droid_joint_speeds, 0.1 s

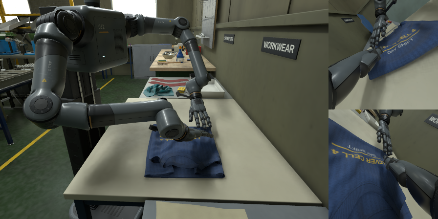R joints 13 42 -34 102 69 -47 -44, 525 -127 826, 14 14 -98, 36 91 18, 28, tips 58 103 74, 33 143 96, 6 153 102, -22 144 97. L joints 79 54 -119 90 -145 -13 -131, 499 108 820, 9 -18 -98, -44 87 -20, 28, tips 58 -103 74, 33 -143 96, 6 -153 101, -22 -145 97. Torso joints 732. Base. Camera 639 -751 1268, -31 87 -39, 94 34 -1

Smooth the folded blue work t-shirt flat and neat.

[-0.04, -0.09, -0.08, -0.03, -0.24, 0.08, 0.17, 0.71, 0.000, 0.000, 0.000, 0.000, 0.000, 0.000, 0.000, 0.000, 0.000, 0.000, 0.000, 0.000, -0.10, -0.07, 0.03, -0.15, -0.03, -0.06, -0.01, 0.71, 0.000, 0.000, 0.000, 0.000, 0.000, 0.000, 0.000, 0.000, 0.000, 0.000, 0.000, 0.000, 0.000, 0.000, 0.000, 0.00]
